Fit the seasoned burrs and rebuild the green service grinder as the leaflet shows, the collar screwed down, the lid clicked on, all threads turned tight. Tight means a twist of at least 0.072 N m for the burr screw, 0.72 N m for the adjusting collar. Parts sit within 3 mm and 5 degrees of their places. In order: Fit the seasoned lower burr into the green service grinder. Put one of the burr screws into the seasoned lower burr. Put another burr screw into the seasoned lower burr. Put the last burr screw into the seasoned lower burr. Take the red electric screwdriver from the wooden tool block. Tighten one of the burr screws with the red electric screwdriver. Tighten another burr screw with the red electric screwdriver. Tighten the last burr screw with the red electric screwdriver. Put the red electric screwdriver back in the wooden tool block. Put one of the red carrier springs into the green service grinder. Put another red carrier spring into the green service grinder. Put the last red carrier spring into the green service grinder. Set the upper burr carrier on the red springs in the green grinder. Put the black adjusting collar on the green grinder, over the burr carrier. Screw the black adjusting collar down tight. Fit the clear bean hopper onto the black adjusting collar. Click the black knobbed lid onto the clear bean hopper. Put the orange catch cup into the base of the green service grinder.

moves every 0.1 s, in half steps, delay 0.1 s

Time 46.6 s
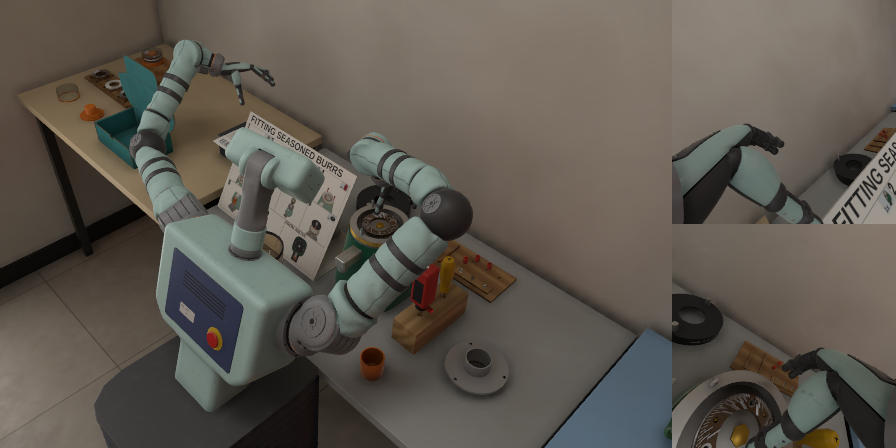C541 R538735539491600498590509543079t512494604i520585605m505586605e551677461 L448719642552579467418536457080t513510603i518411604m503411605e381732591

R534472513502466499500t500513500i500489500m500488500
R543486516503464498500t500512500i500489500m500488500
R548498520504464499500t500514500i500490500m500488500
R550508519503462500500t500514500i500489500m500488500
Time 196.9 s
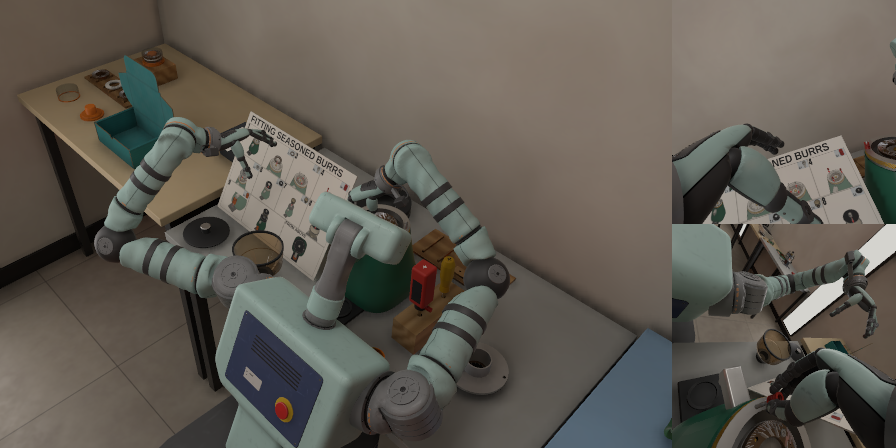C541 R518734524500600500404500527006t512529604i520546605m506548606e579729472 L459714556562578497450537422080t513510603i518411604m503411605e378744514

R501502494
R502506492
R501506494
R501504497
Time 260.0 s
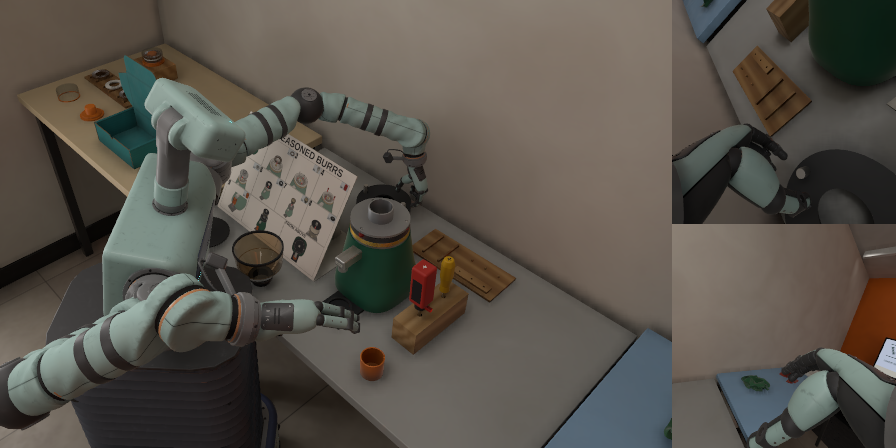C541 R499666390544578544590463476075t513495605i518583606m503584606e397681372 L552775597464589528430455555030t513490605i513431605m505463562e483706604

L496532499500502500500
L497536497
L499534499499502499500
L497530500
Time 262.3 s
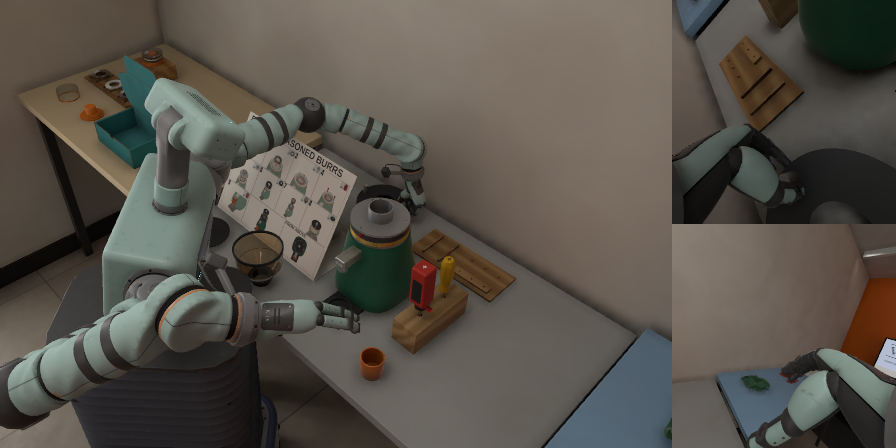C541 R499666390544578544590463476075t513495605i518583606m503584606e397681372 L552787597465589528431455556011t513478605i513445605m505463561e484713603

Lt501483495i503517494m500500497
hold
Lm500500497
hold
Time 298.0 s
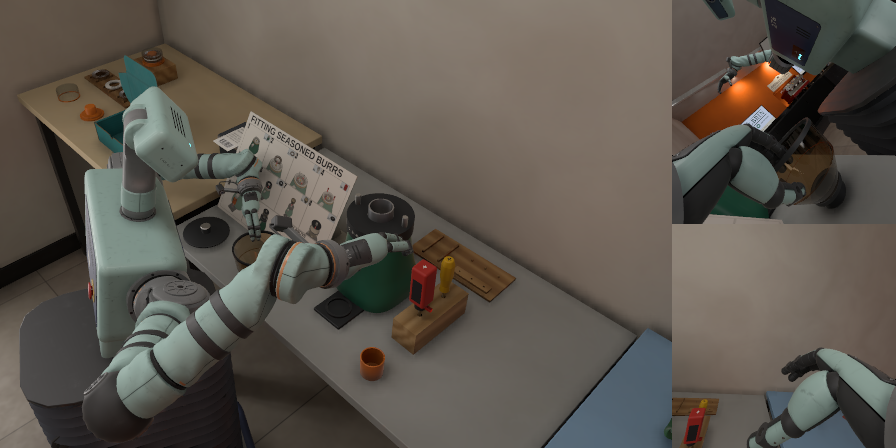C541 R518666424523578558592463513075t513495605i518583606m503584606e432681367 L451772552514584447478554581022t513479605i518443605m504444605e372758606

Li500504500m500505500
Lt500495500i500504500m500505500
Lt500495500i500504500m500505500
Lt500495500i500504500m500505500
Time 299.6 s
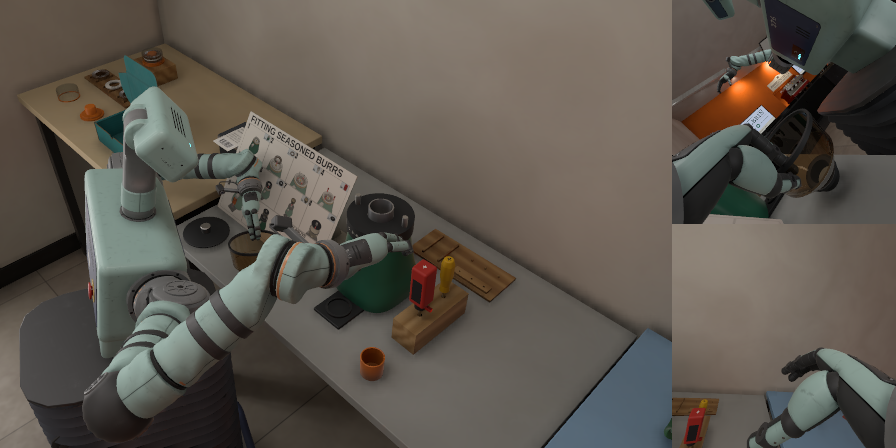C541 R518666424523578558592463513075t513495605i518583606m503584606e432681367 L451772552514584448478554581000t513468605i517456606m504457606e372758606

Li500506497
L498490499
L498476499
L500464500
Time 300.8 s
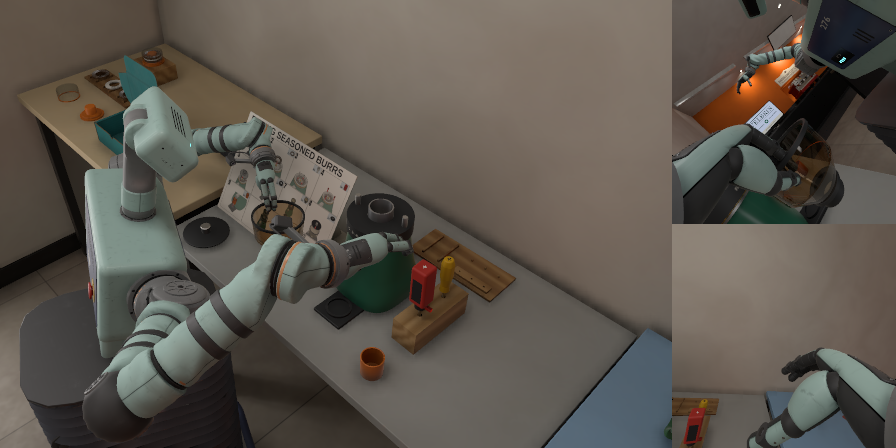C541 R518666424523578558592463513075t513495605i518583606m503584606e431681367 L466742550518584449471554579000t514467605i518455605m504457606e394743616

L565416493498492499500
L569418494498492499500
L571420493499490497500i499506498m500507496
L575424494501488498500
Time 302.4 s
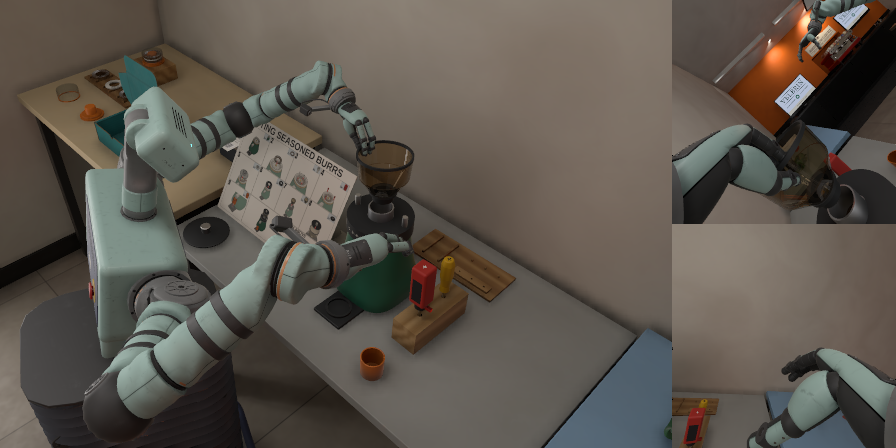C541 R518666424523578558592463513075t513495605i518583606m503584606e431681367 L519702547531584456452554569000t514467605i518454605m503457605e438717603

hold
hold
hold
hold
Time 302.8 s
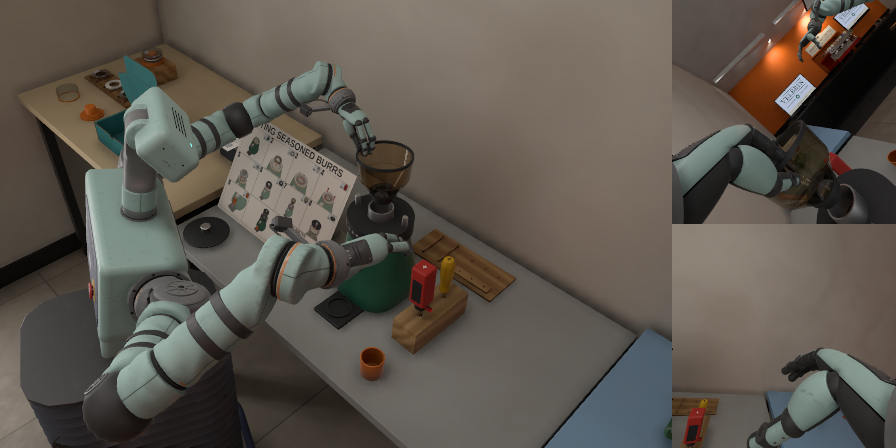C541 R518666424523578558592463513075t513495605i518583606m503584606e431681367 L519703547531584456452554569000t513468605i518454605m503457605e438717603

L497504497503500499500
L496510492506500500500
L497512491508500502500
L497512491508500502500
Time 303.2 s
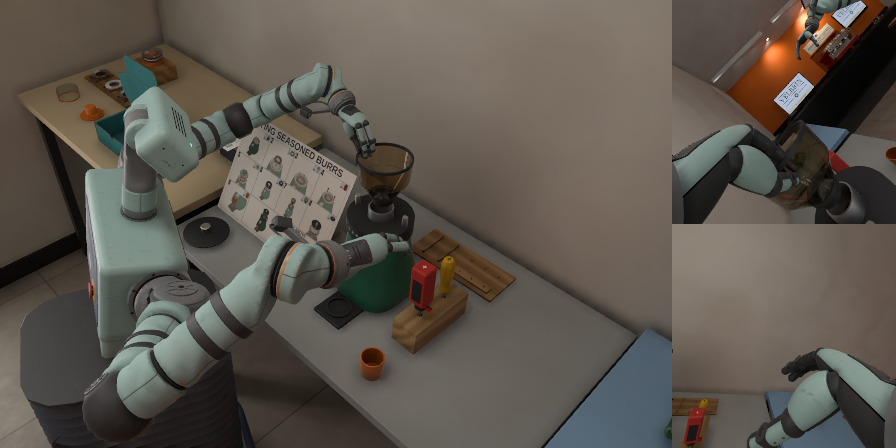C541 R518666424523578558592463513075t513495605i518583606m503584606e431681367 L519704547531585458452552570000t513468605i518454605m503457605e438718603

L497512495
L496512499
L496512501500500500500
L497512501
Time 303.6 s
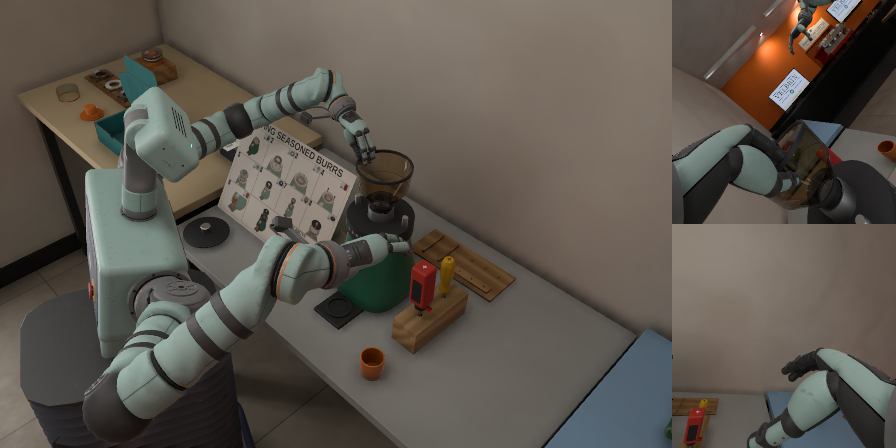C541 R518666423523578558592463513075t513495605i518583606m503584606e431681367 L519708545530587461451549572000t513468605i518455605m503457605e438719603

L497512501
L496512501
hold
L497498501
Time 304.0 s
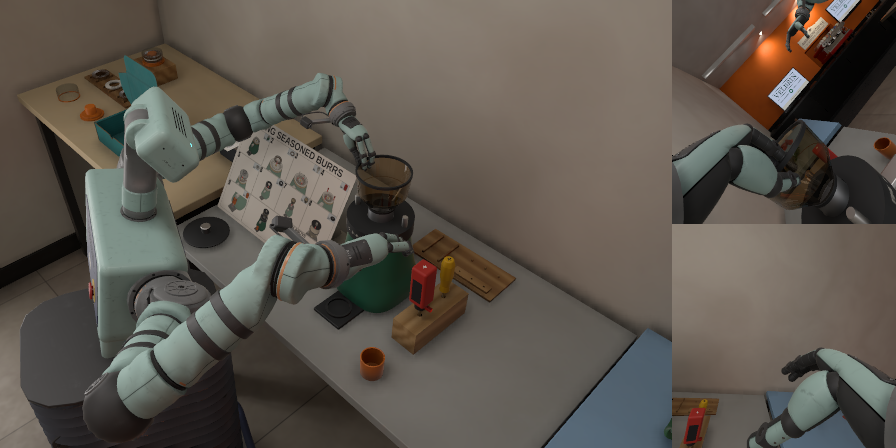C541 R518666424523578558592463513075t513495605i518583606m503584606e431681367 L519711545529587461451549572000t513467604i518455605m503457605e438720603

hold
hold
L498500499t499491497i500504498m501505497
Lt500497499i500501499m500502499
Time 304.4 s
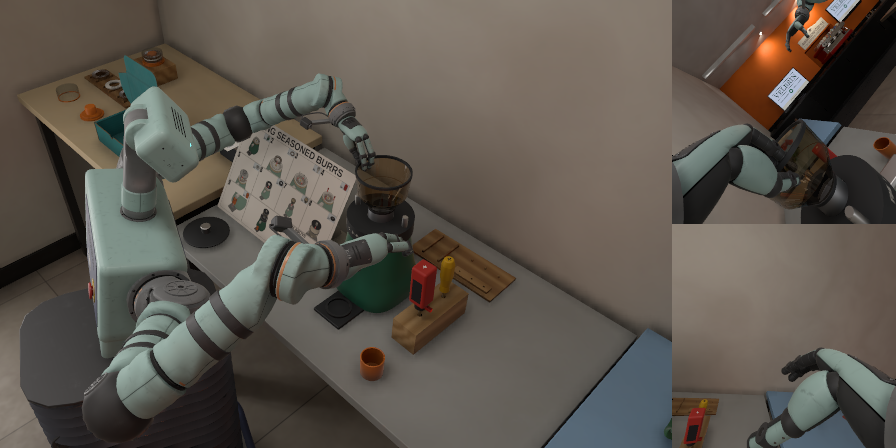C541 R518666424523578558592463513075t513495605i518583606m503584606e431681367 L519711545529587461451549572000t513467604i518455605m503457605e438720603

Lt500501500i500499500m500499500
Lt500502500i500499500m500499500
Lt500502500i500498500m500498500
L497498501t500503500i500498500m500498500
Lt500506500i500495500m500493500
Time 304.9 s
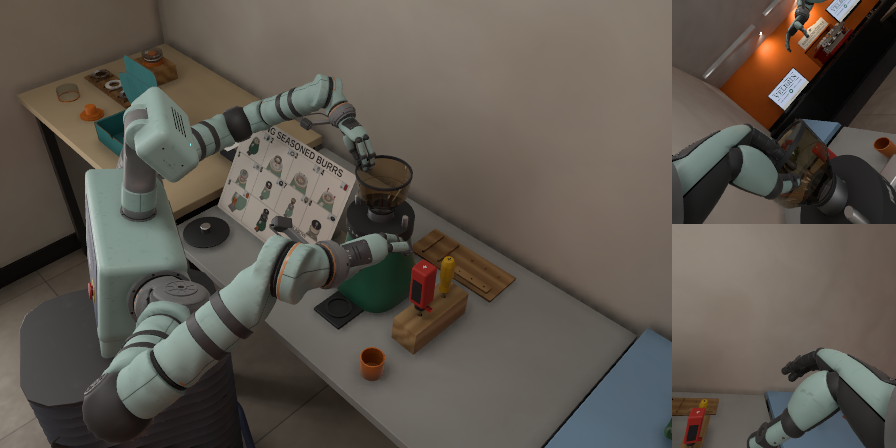C541 R518666424523578558592463513075t513495605i518583606m503584606e431681367 L519712545529587461451549572003t513469605i518453605m503455606e438721603

Lt500511500i500490500m500488500
Lt500511500i500488500m500488499
Lm500490500
Li500496500
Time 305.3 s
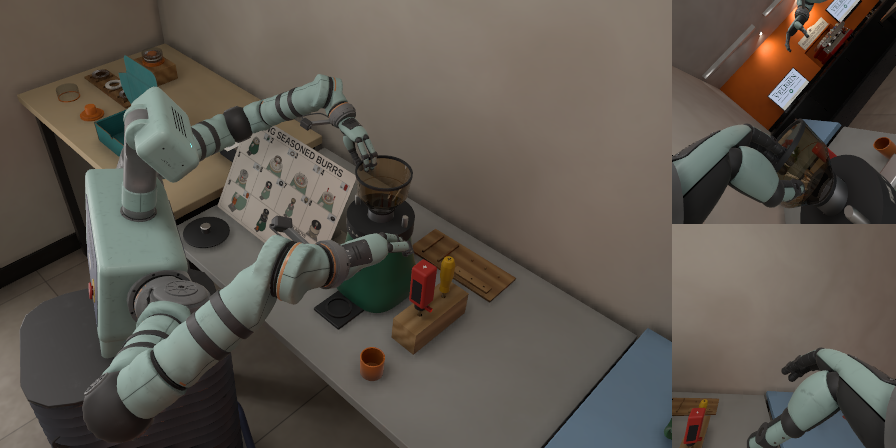C541 R518666424523578558592463513075t513495605i518583606m503584606e431681367 L519712545529587461451549572025t513480605i518441605m503443605e438721603

hold
hold
hold
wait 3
L497472501t500502500i500497500m500498500
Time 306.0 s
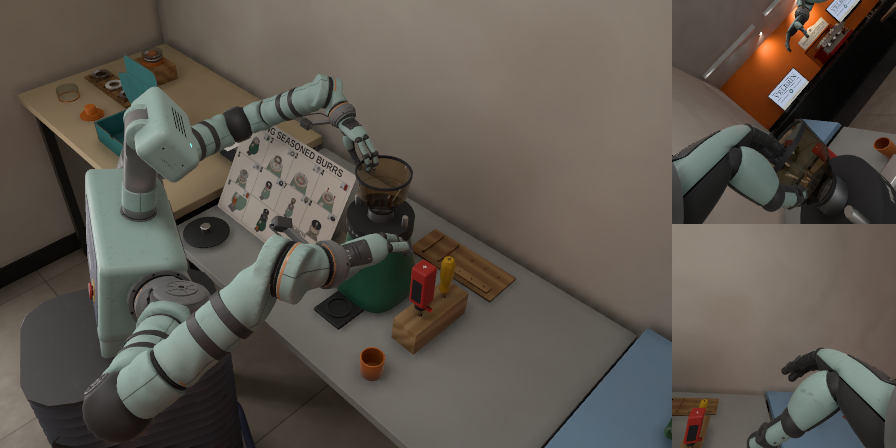C541 R518666424523578558592463513075t513495605i518583606m503584606e431681367 L519712545529587461451549572031t513483604i518439605m503439605e438721603

L496450501t500508500i500492500m500492500
L496446501t500508500i500492500m500492500
L496454501
L496472499t500503500
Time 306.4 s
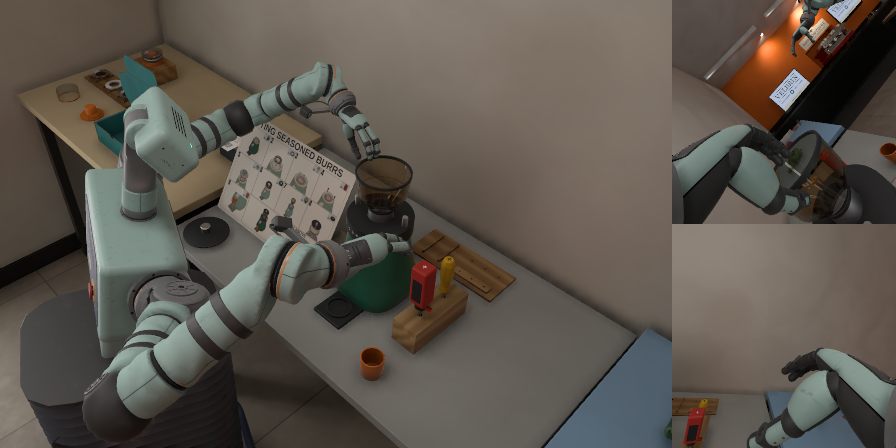C541 R518666423523578558592463513075t513495605i518583606m503584606e431681367 L519702545529587461451549572046t513490605i518431605m503431606e440714602

hold
L497498501500500500500
hold
hold
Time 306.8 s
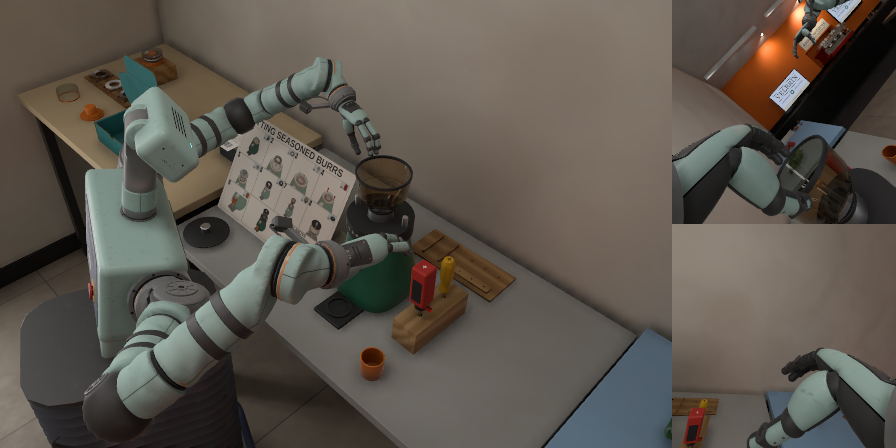C541 R518666424523578558592463513075t513495605i518583606m503584606e431681367 L519701545529587461451548572048t513491605i518431605m503431606e440714602

Le512516489
Le521532479
Le525540472
Le527540469
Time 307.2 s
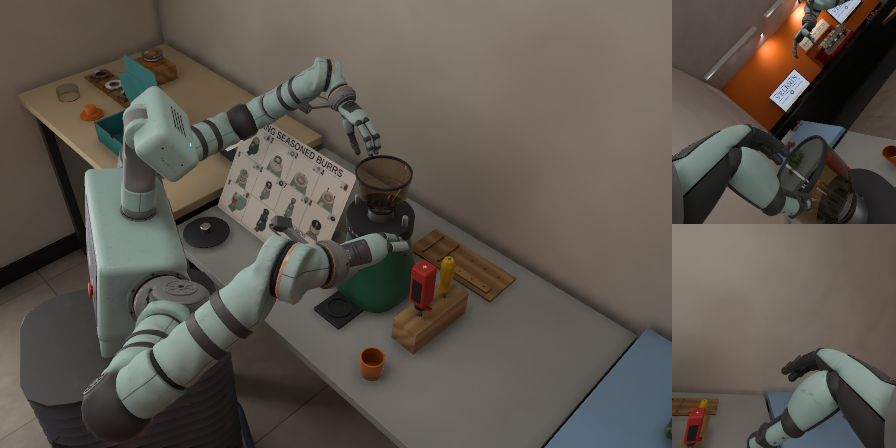C541 R518666424523578558592463513075t513495605i518583606m503584606e431681367 L519701545529587461451549572048t513491605i518431605m503431606e442717600

hold
hold
hold
L474498515499496510500
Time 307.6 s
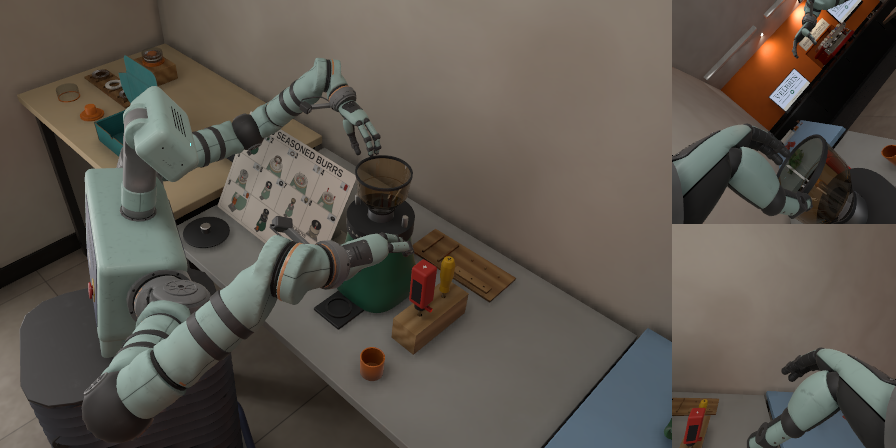C541 R518666423523578558592463513075t513495605i518583606m503584606e431681367 L519701545529587461451548572048t513491605i518431605m503431606e445722596

L452504531498494520500e472502529
L434518544497492522500
L420532548495492522500
L414540548496494520500
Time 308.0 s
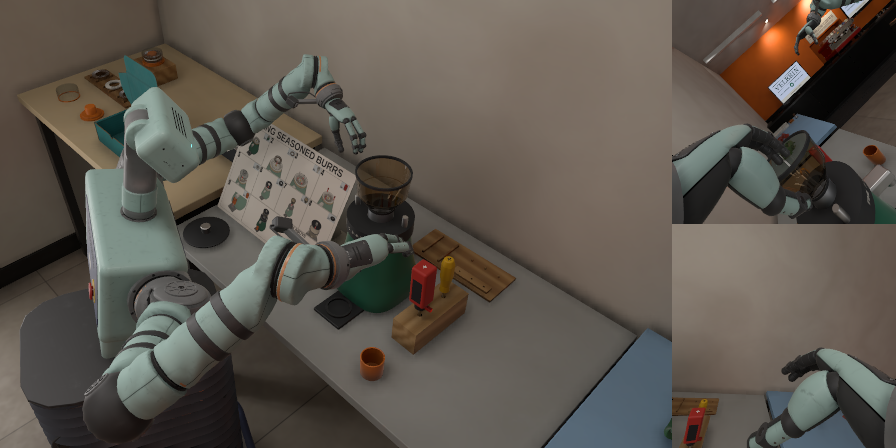C541 R518666423523578558592463513075t513495605i518583606m503584606e431681367 L508704552519590461441542569048t513491605i518431605m503431606e438723602

L414546546496496520500
L413550542498496520500
L415552538498496518500
L417554539497496516500
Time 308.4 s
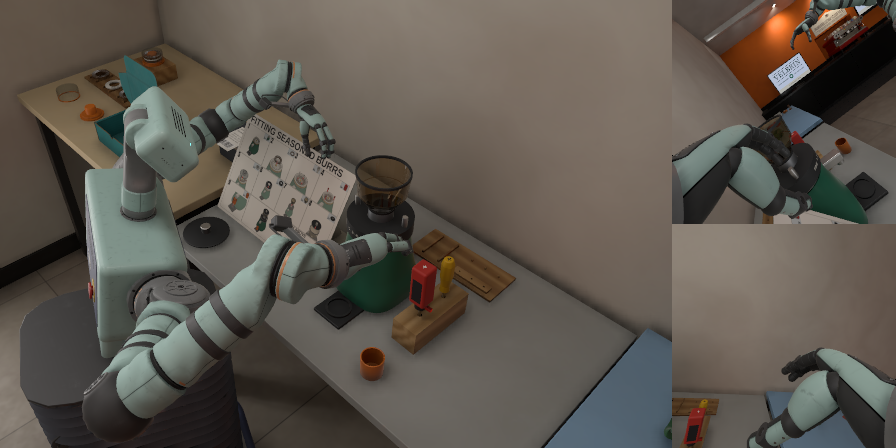C541 R518666424523578558592463513075t513495605i518583606m503584606e431681367 L489715562509591459433535565048t513491605i518431605m503431606e420728613

L417556539497496518500
L415558536498496518500e406522512
L416560534499496516500
L416560533497496516500
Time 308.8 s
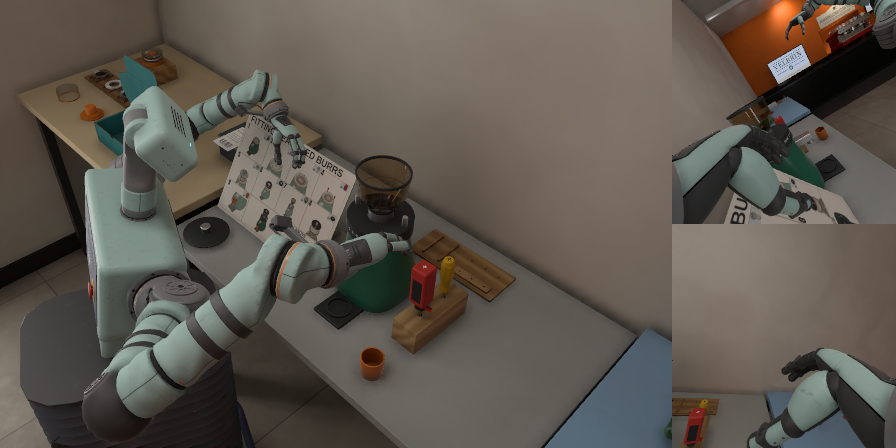C541 R518666424523578558592463513075t513495605i518583606m503584606e431681367 L471728570500591458426528561048t513491605i518431605m503431606e398734618

L417562531497496516500
L420564529499496516500
L420564529499498516500
L420564529498498514500e418526474
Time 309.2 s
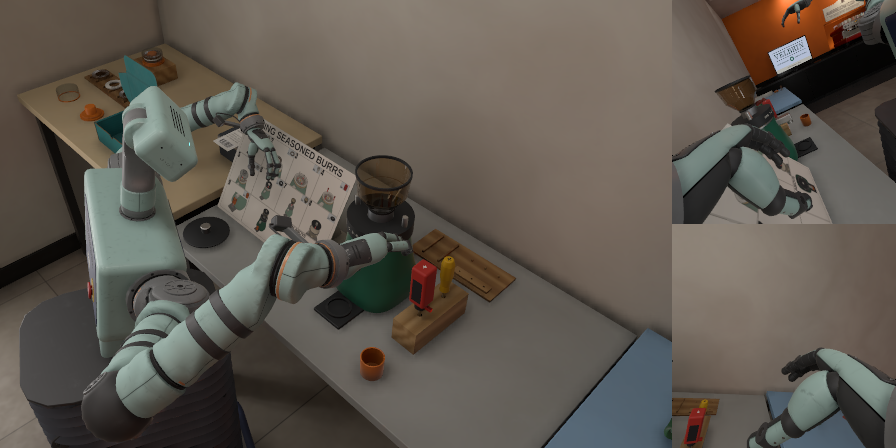C541 R518666424523578558592463513075t513495605i518583606m503584606e431681367 L451744577490589456421520557048t513491605i518431605m503431606e372739615

L418566527498496514500e422530467
L421568526499496516500
L421570524499496516500
L421570524500496515500
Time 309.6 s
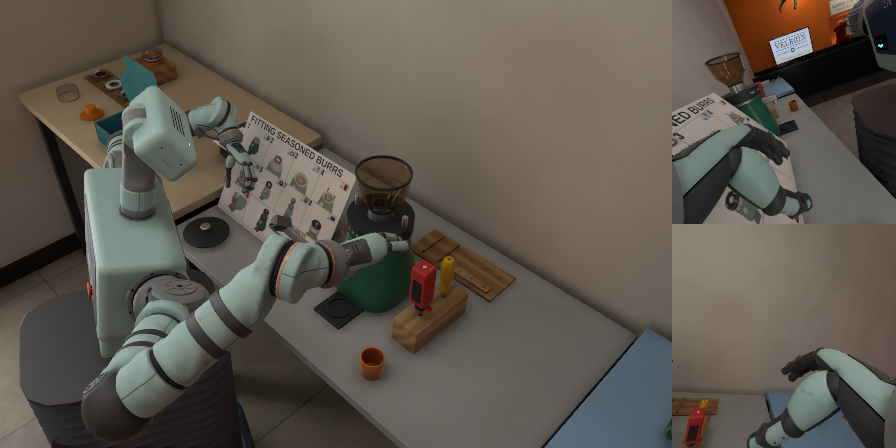C541 R518666424523578558592463513075t513495605i518583606m503584606e431681367 L436757582483587454417513555048t513491605i518431605m503431606e358744610

L424570522500496515500
L431568518499498516500
L443562516498498514500e465512470
L458550512498496512500e478514476
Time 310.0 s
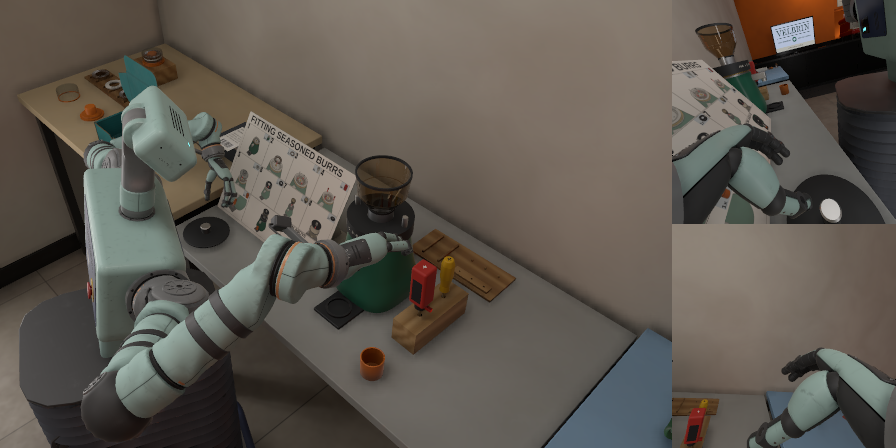C541 R518666424523578558592463513075t513495605i518583606m503584606e432681367 L420773587476584452415505552048t513491605i518431605m503431606e345747601

L473538506501496511500
L485520502500498506500
hold
hold
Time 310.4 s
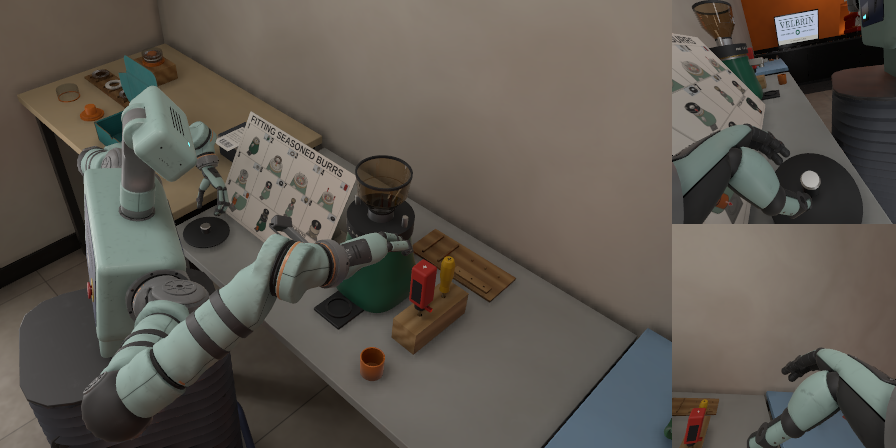C541 R518666424523578558592463513075t513495605i518583606m503584606e432681367 L415780588472582450413500550048t513491605i518431605m503431606e341749597

hold
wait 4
L497512489
L496528480499500502500
L495532477
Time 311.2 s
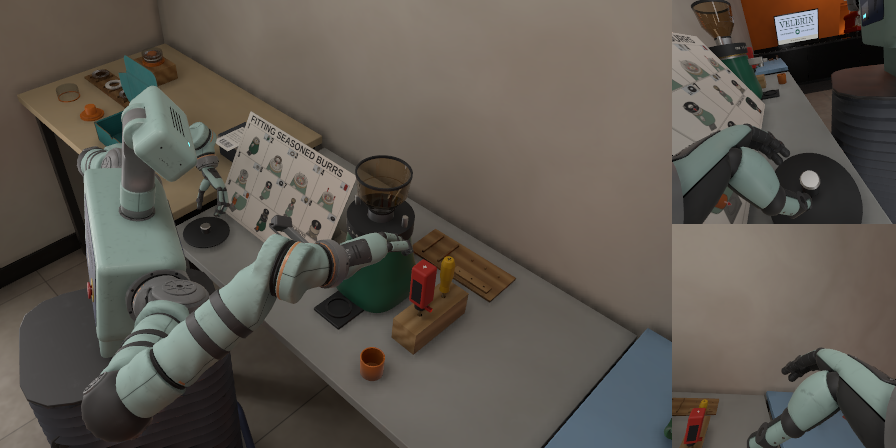C541 R518666424523578558592463513075t513495605i518583606m503584606e432681367 L415781587472582450413500550048t513491605i518431605m503431606e341750597

L491528481
L491524482
L492520485
L494512492
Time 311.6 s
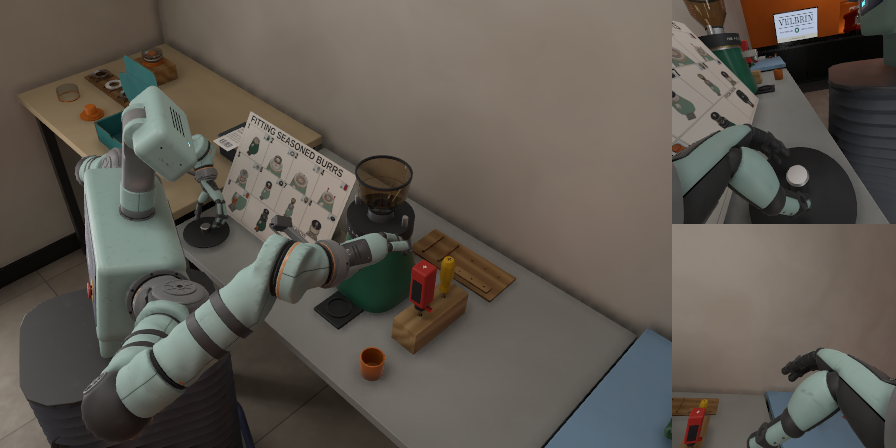C541 R518666424523578558592463513075t513495605i518583606m503584606e432681367 L413788582471582450413500550048t513491605i518431605m503431606e339754592

L497502497
hold
hold
Lt500497500i500503500m500503500
Lt500494500i500505500m500505500
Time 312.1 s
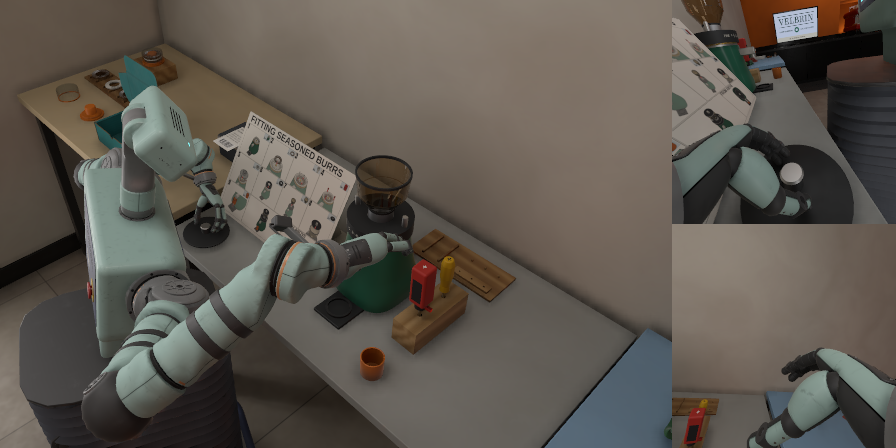C541 R518666424523578558592463513075t513495605i518583606m503584606e432681367 L413790582471582450413500550048t513491605i518431605m503431606e339755591

Li500505500m500505500
Lt500495500i500505500m500506500
Lt500496500i500505500m500506500
Lt500496500i500505500m500506500
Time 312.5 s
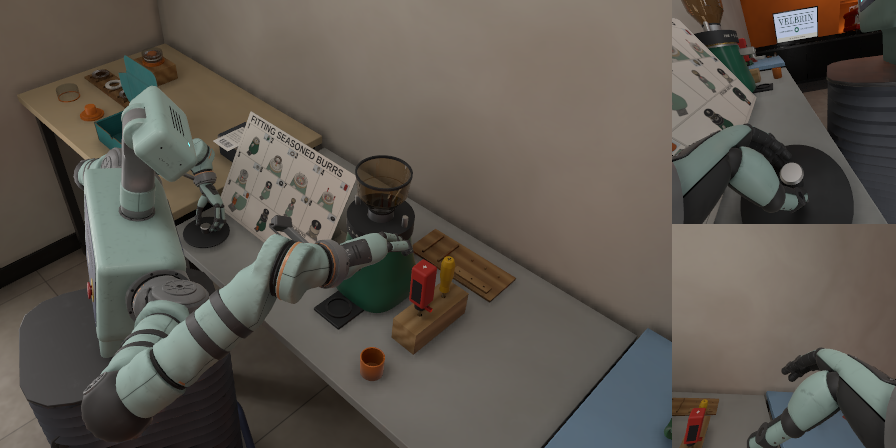C541 R518666424523578558592463513075t513495605i518583606m503584606e432681367 L413790582471582450413500550035t513485605i518437605m503437606e339755591

Lt500496500i500505500m500506500
Lt500496500i500505500m500506500
Lt500495500i500505500m500506500
Lt500495500i500505500m500506500
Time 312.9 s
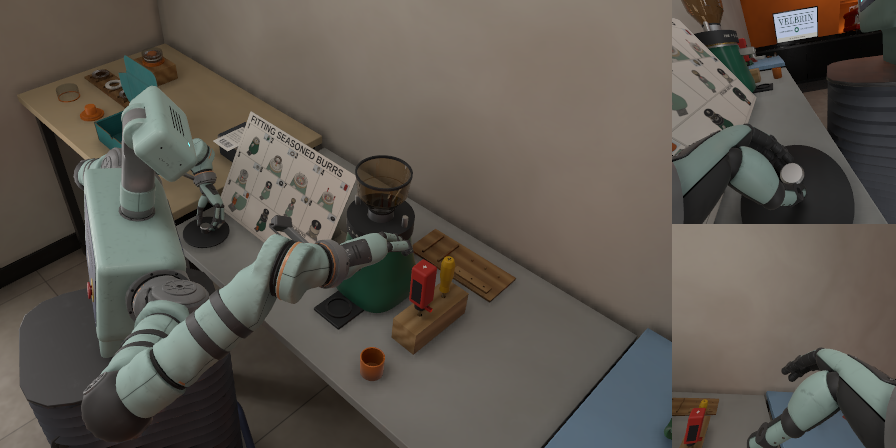C541 R518666424523578558592463513075t513495605i518583606m503584606e432681367 L413790582471582450413500550024t513481605i518443605m503444606e339755591

Lt500496499i499502499m500502499
Lt501487497i499506498m501503498
Lt501480494i499511497m501505497
Lt501479493i500512496m501507497
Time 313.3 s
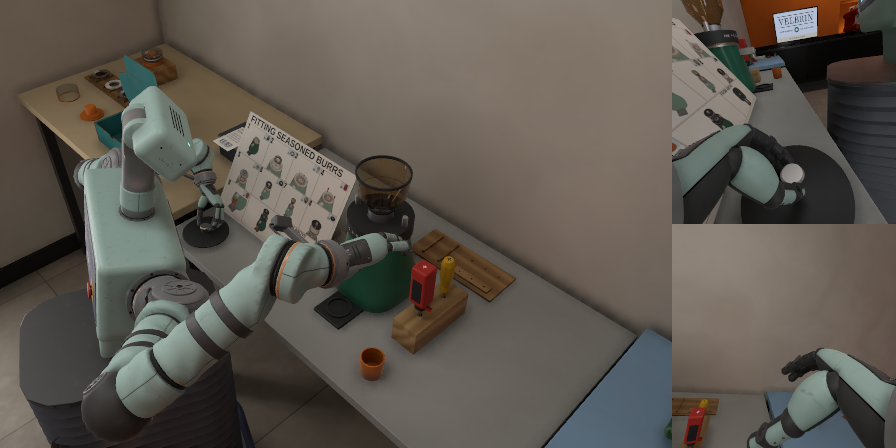C541 R518666424523578558592463513075t513495605i518583606m503584606e432681367 L413790582471582450413500550021t513479605i517444605m504446606e339755591

Lt502479493i500514496m500509497
hold
hold
L501478498
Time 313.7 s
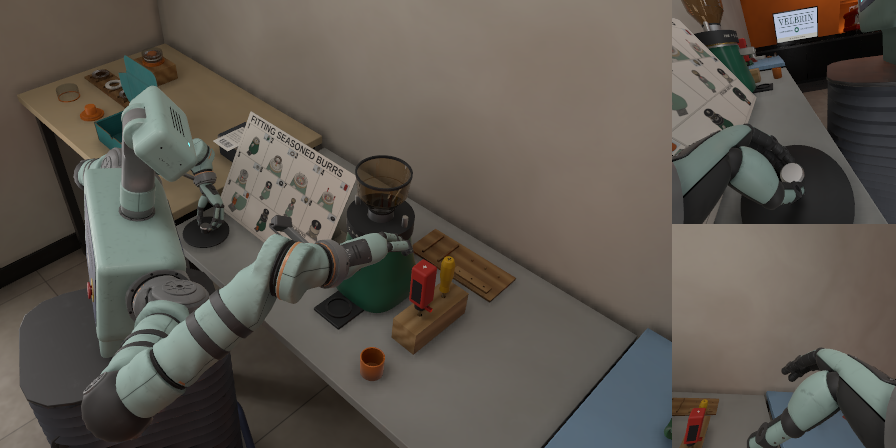C541 R518666424523578558592463513075t513495605i518583606m503584606e432681367 L413790582471582450413500550021t513479604i519445605m503446606e339755591

L507456498500498500500e502484513
L527440494500496500500t501482495i499512496m501507497e515482526
L550430488500494500500t501484496i499510497e532480539
L564424484500494500500t501482495i498512496e545478550
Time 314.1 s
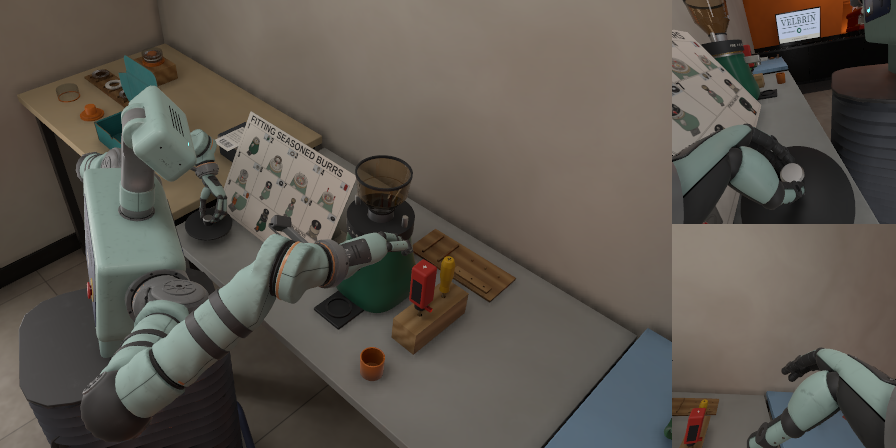C541 R518666424523578558592463513075t513495605i518583606m503584606e432681367 L418780581472582450412500548021t513479604i519445605m503446606e340752595

L569422482500494500500t502480494i498513496m500508497e555474553
L569422480498494499500t502478493e562470551
L572420478499494497500e567466548
L572420478501494498500t502479493e574464546
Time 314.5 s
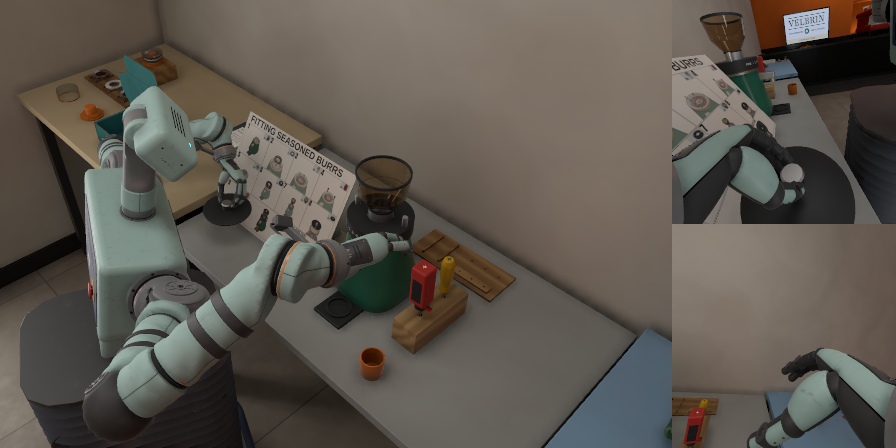C541 R518666424523578558592463513075t513495605i518583606m503584606e432681367 L435761576474582449410499544021t513479604i517445605m503446606e356743609

L572422478500494500500e579456543
L572422477498494499500
L573422475499494497500
L573424475499492497500
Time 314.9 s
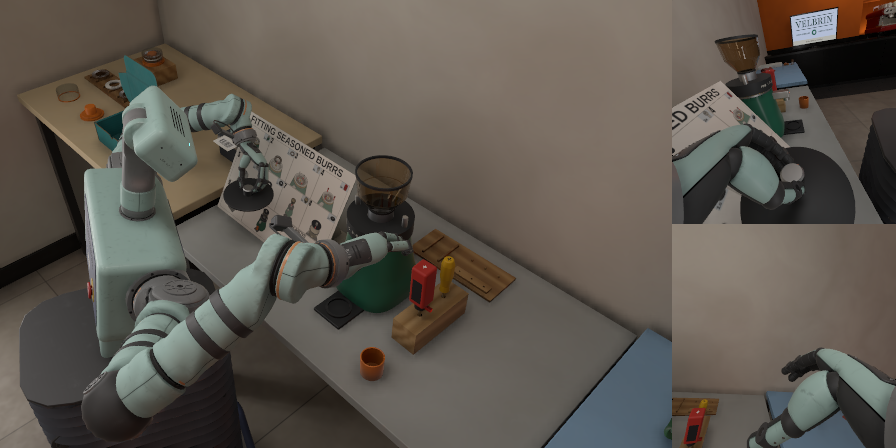C541 R518666424523578558592463513075t513495605i518583606m503584606e431681367 L449747572475582448409499541020t513479604i517444606m503446606e369735616

L573424475499492497500
L574424473499494497500e593468510
L574424471499494497500e597474503
L574424471499494497500e600474496
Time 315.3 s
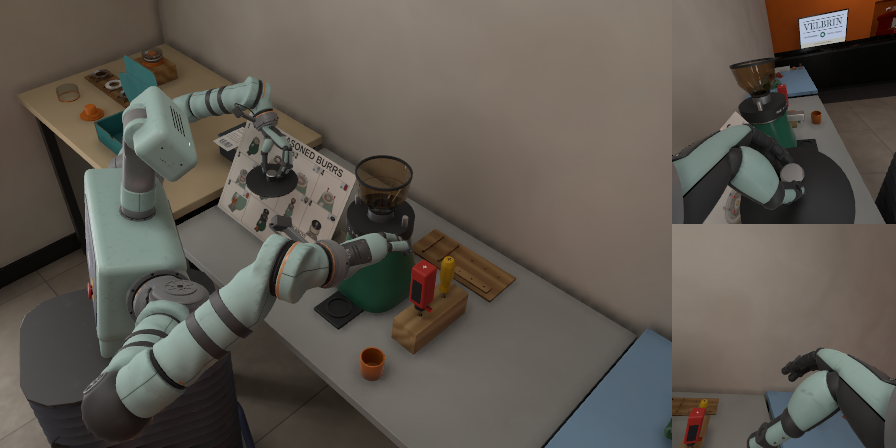C541 R518666424523578558592463513075t513495605i518583606m503584606e431681367 L466731566478582447407499537020t513478604i517444606m503446606e388725620

L574426471501494498500e598472489
L575428469500492500500e598470482
L573426466
L574428464499494497500t500480494i500514495
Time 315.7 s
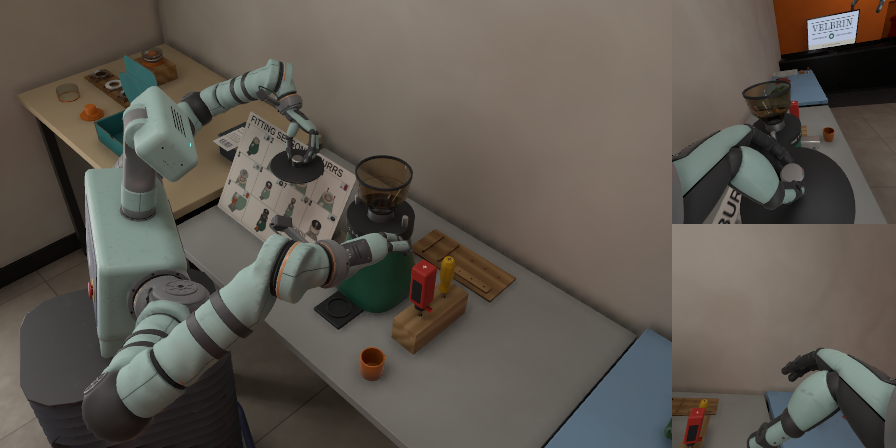C541 R518666424523578558592463513075t513495605i518583606m503584606e431681367 L483715560480582446406499533020t513478604i517444606m503446606e409718618

L576430463501492498500
L577432461501492498500
L578434459501492498500
L578438459499492497500
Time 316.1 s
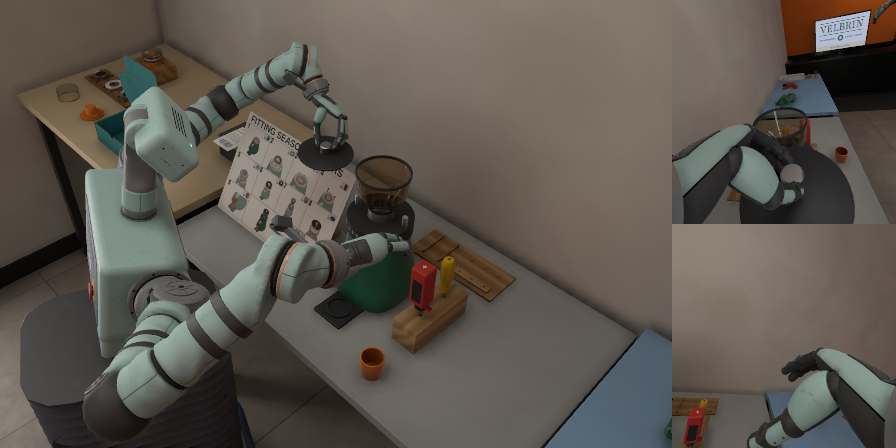C541 R518666424523578558592463513075t513495605i518583606m503584606e431681367 L500700552482582445404499529020t512479604i518445605m503446606e429709610

L578442457501492498500
L580448452501492498500
L581458450501490498500
L574484452501490498500t503479494
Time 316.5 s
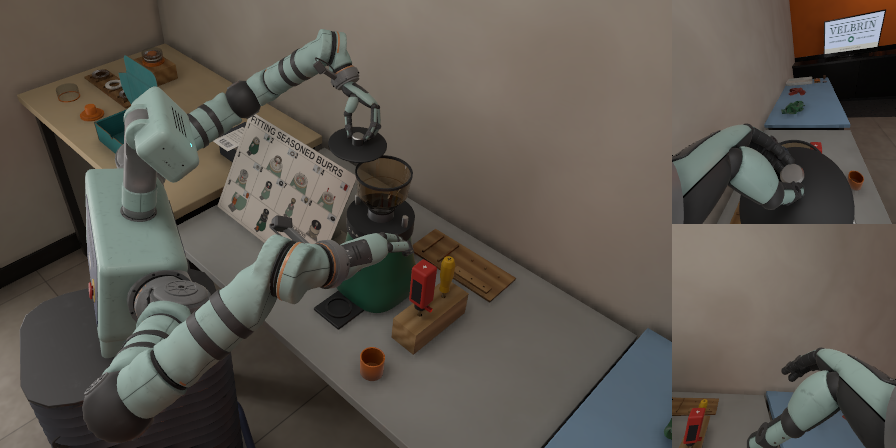C541 R518666424523578558592463513075t513495605i518583606m503584606e431681367 L518688542485582444403499524020t512479604i518445605m503446606e444698595

L561508458501490498500
L537528474501492498500
L514536488
L503524499499498497500
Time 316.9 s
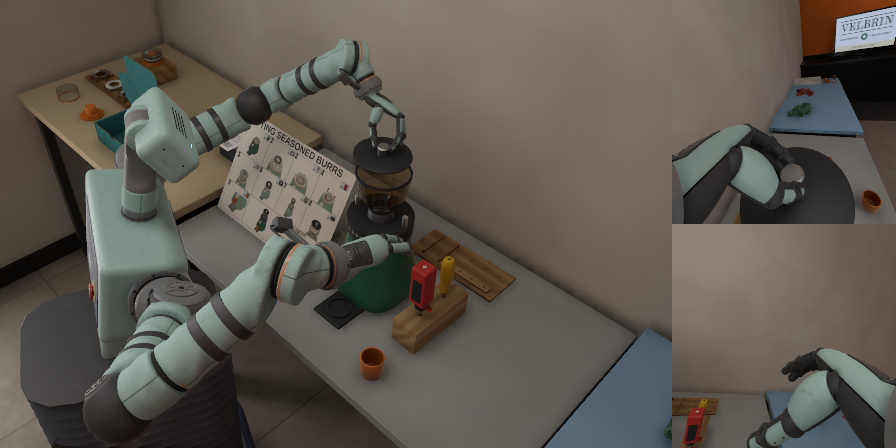C541 R519666423523578558592463513075t513495605i518583606m503584606e431681367 L529691534489582444402499518020t513479605i518445605m503446606e453695584

Lt501485496i499509498m501506498
hold
L496498499i499509497
L498500499
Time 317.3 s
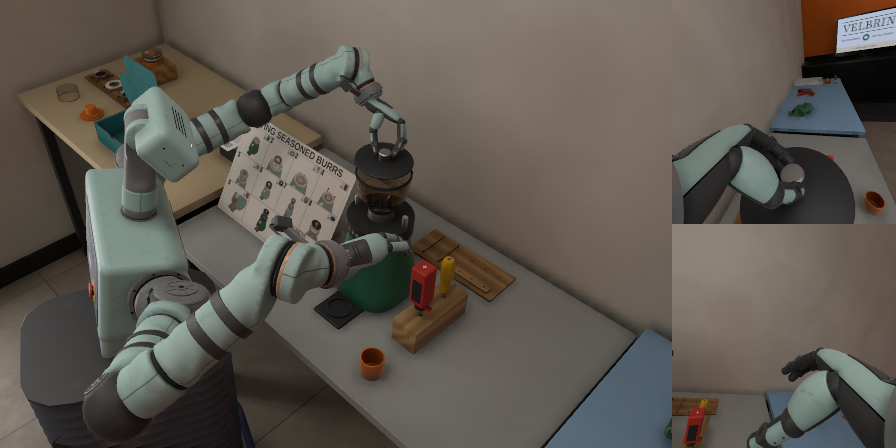C541 R518666423523578558592463513075t513495605i518583606m503584606e431681367 L530694534490582443402500518021t513479605i518445606m504446606e453698585

L498508506497500497500
L497518510492500493500
L495520509491500495500
L496518507493500496500
